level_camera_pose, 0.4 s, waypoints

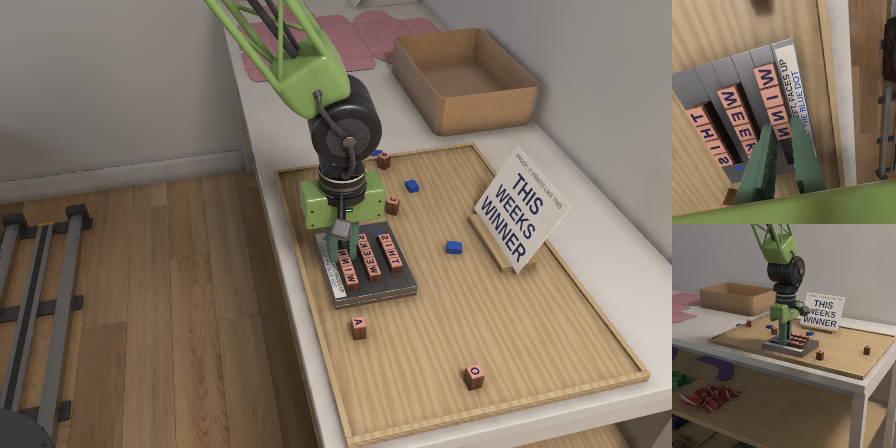R 5 620 642, 0 100 0, -97 0 -23, 17. Camera 651, 0 65 76, 100 1 0
R501655410500600500403500477017

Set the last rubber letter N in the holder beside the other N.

R501655410500600500403500477032
